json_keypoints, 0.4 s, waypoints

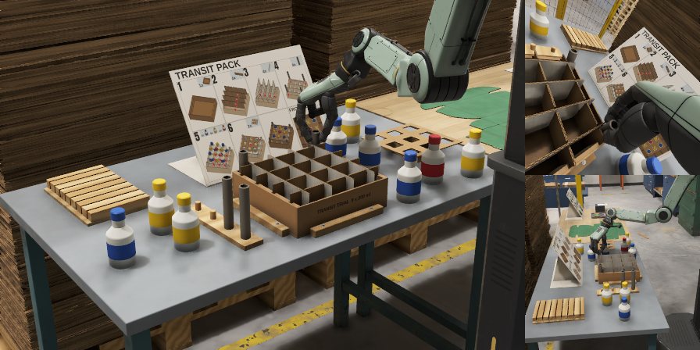R 644 -65 116, 2 0 -100, 80 59 1, 12, tips 19 40 148, 30 72 150, 8 70 150, -13 52 67. Base. Camera -815 994 780, 78 -48 -39, -53 -85 -2
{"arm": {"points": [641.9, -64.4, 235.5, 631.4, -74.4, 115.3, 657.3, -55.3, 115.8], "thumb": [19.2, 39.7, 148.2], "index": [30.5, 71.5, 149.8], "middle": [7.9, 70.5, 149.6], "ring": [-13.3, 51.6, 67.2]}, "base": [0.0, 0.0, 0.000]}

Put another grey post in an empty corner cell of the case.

{"arm": {"points": [641.9, -64.3, 233.5, 629.9, -75.5, 113.3, 658.6, -54.3, 113.7], "thumb": [19.0, 37.6, 147.5], "index": [30.6, 73.9, 150.0], "middle": [7.9, 72.8, 149.7], "ring": [-13.3, 51.7, 67.1]}}
